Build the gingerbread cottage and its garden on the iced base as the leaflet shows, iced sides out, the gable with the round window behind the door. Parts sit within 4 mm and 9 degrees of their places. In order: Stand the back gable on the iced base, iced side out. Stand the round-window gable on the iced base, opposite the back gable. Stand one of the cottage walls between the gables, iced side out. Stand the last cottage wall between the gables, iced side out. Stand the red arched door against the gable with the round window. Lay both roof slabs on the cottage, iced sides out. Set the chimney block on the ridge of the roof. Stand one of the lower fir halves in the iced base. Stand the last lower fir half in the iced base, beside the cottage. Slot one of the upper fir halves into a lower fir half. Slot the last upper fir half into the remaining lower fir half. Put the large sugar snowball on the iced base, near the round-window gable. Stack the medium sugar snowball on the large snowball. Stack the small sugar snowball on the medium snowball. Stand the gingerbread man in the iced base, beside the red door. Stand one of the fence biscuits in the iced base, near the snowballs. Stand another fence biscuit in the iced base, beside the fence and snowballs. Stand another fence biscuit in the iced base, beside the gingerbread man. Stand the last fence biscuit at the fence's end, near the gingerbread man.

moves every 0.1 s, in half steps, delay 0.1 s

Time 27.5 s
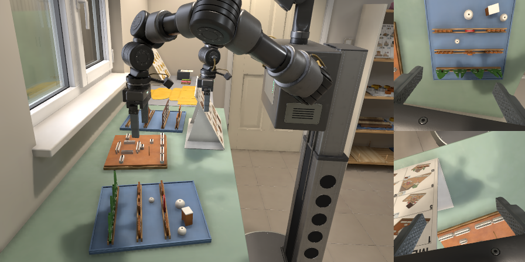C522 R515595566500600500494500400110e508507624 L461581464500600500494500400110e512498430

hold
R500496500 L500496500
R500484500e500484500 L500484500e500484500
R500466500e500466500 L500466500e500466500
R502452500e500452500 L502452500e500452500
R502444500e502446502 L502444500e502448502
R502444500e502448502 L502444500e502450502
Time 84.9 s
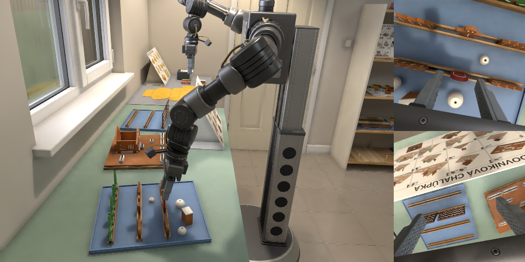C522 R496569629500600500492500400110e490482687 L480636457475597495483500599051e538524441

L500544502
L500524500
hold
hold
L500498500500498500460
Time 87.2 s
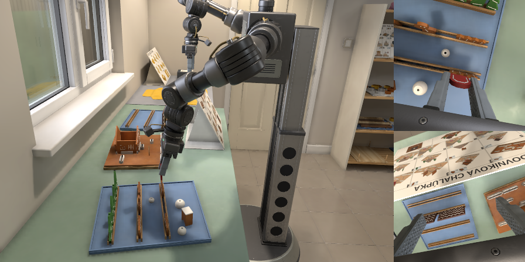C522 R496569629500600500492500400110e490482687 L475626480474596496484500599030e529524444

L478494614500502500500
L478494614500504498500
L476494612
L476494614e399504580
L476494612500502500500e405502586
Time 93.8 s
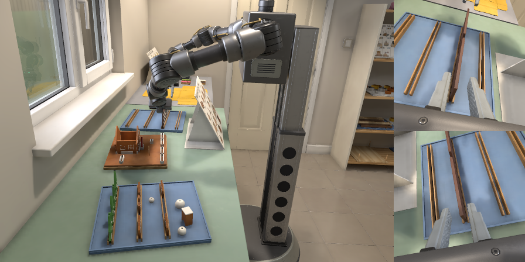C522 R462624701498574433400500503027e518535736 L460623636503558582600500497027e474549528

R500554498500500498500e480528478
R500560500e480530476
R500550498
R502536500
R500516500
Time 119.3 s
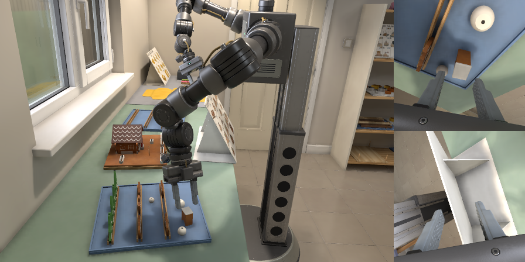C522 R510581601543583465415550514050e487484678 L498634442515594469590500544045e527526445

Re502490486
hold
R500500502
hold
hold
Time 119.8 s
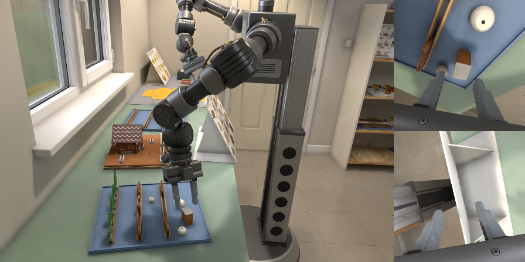C522 R513581604545584470413549507050e488481675 L498634442515594469590500544045e527526445

R512516492500500500492
R524536486500500500482
R532552483
R532552483500500500491
R526544484
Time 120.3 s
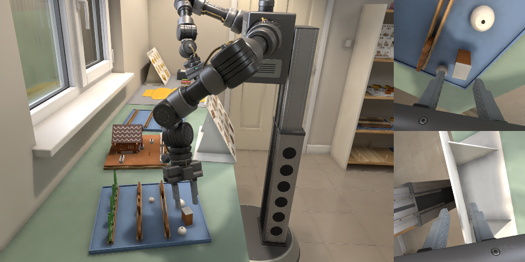C522 R517588601545584471413549507030e485486671 L498634442515594469590500544045e527526445

R518532488
R510518494
hold
hold
R500500502500500500470
hold
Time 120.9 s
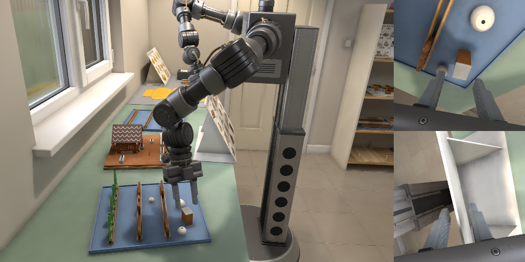C522 R521594599545584471413549507030e483493667 L498634442515594469590500544045e527526445

hold
hold
hold
R500500500
hold
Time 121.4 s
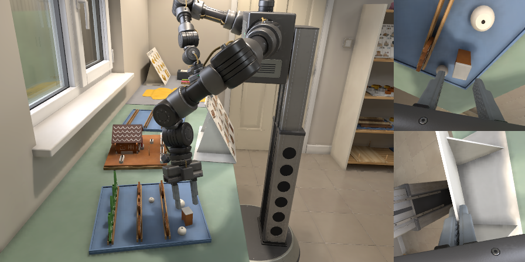C522 R521594599546584471414550507003e483493667 L498634442515594469590500544045e527526445

hold
R496496510
R490494522
R483494538
R481496550500498500500e505506556
R479498556e507510564
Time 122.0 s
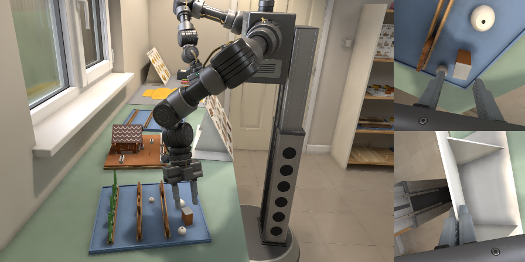C522 R518593604545584471413549507003e483492671 L498634442515594469590500544045e527526445

R479496556500498498500e509514564
R477498554e511514560
R477496552500498498500e511510560
R477498554500498500500
R479498554e515504552
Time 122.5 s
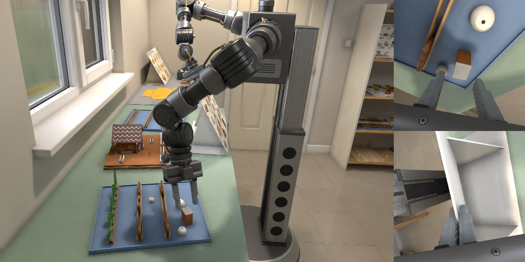C522 R513593617546584472413549505003e485495686 L498634442515594469590500544045e527526445

R477500554e517512554
R479498552500498498500e517510550
R481500542e513510538
R487504530e510510528
R494504514500500500500
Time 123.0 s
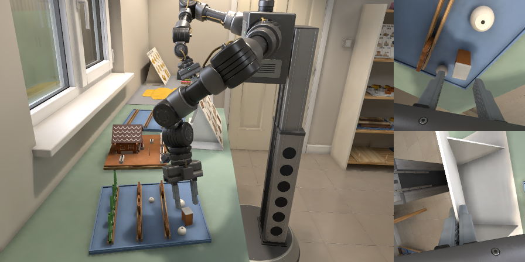C522 R508593629546584473413549504003e489496698 L498634442515594469590500544045e527526445

hold
hold
R502500500500500500537
hold
hold
hold
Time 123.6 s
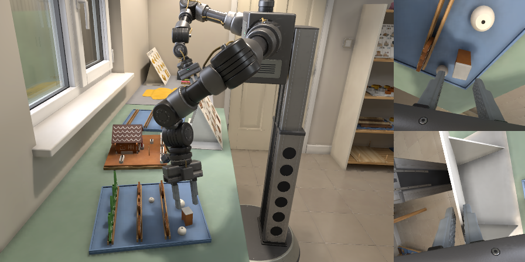C522 R507593630546584472413549504021e490497700 L498634442515594469590500544045e527526445

hold
hold
R498498502
R492488504
R486474508
R476456514
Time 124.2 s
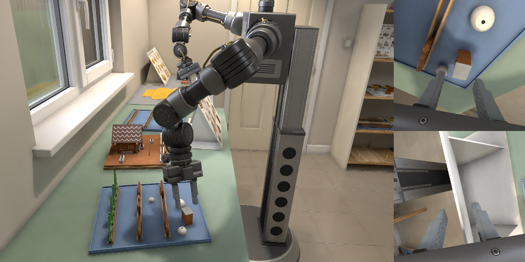C522 R507593631546584472413549504040e490497700 L498634442515594469590500544045e527526445

R470438519
R476424516
R486416510
R494424504
R498442500e520456502
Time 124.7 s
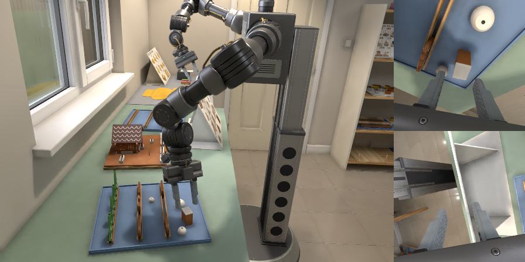C522 R501577634546584472413549504040e496486704 L498634442515594469590500544045e527526445

R500470500e510474498
R500488500e504488498
hold
hold
hold
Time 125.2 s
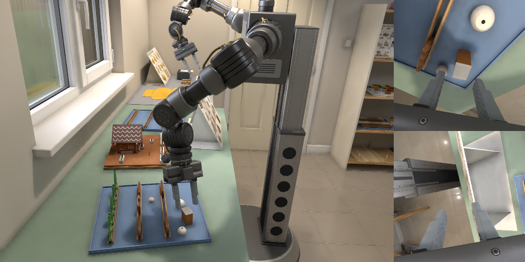C522 R501569634546584472413549504040e499480705 L498634442515594469590500544045e527526445

hold
L502522500500502502500
L504544500
L504550500
L502540500
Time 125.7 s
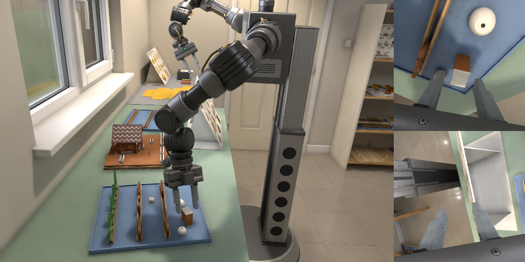C522 R501569634546584472413549504040e499480705 L499640442515594469590500544045e526528445

L500524500
hold
L500500502
L500498502500500500460
L500498500500500500460
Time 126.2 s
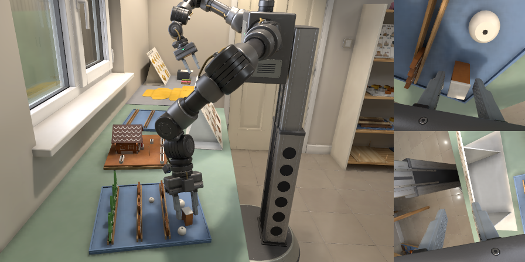C522 R501569634546584472413549504040e499480705 L499644442514594469590500543045e524531447

L500500500500500500460
L500500500500500500466
hold
hold
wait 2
L500476502
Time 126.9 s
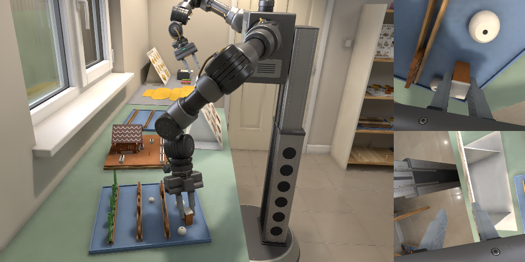C522 R501569634546584472413549504040e498480705 L499644442515594469590500543024e523531447

L498454506500496500500
L485438530500480500500
L471438558500462500500
L455444581500448498500
L448456593500440498500e423486541
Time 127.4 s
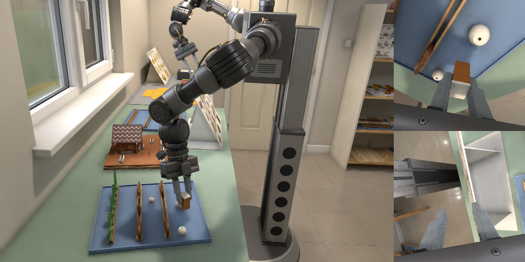C522 R501569634546584472413549504040e498480705 L495632449518594472582501558024e523527446

L446462599500434498500e417482549
L446464601500434498500e415474555
L448466601500434498500e425476555
L448468599500436500500e431472553
L446468601500436500500e445478551
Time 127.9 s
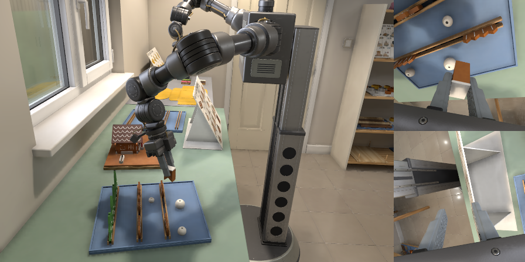C522 R501569634546584472413549504040e499480705 L482623474532594486539500592024e504522458

L444470601500434500500e447480549
L444472601502434500500e457484543
L442474601502434500500
L442476603500434500500
L442476603500432500500
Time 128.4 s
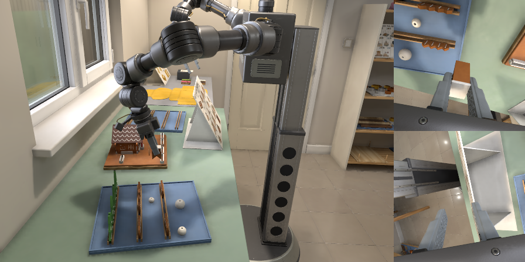C522 R501569634546584472413549504040e499480705 L468616499534594506483500599024e492518470

L442476601500434500500e471496536
L440478601500434502500e475492536
L438478603500434502500e477498536
L440480601502432502500e480508528
Re498500500 L438480601502432500500e479514530
